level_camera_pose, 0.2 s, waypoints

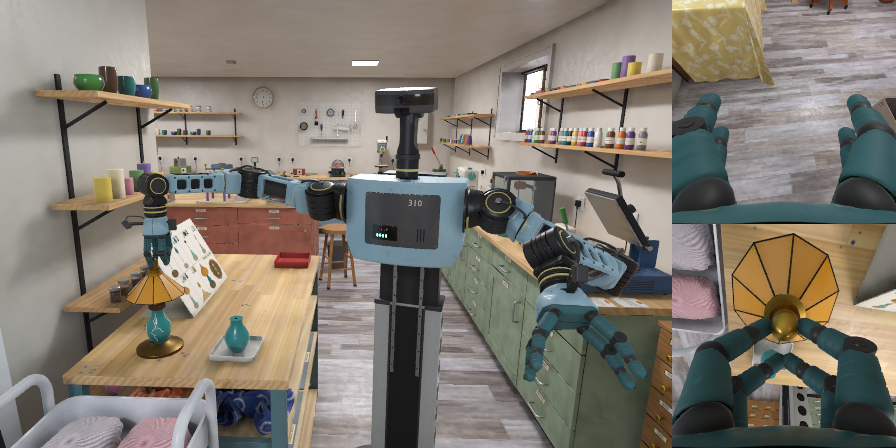R -500 373 1198, 1 100 0, -12 0 99, 19, tips 19 -16 130, 19 19 130, -19 5 126, -19 -5 126. L 350 331 562, -12 57 -81, -99 0 15, 112, tips 19 66 131, 19 -66 131, -19 -66 131, -19 66 131. Base. Camera 1441, 0 21 98, 100 -1 0
R375593550501600500488500599019t500500500i500500500m500500500r500500500 L587583390488557419401500515112t500500500i500500500m500500500r500500500 B500500500

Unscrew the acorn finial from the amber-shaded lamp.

R374593552500600500429500570004t500521491i500467482m500481488r500519488
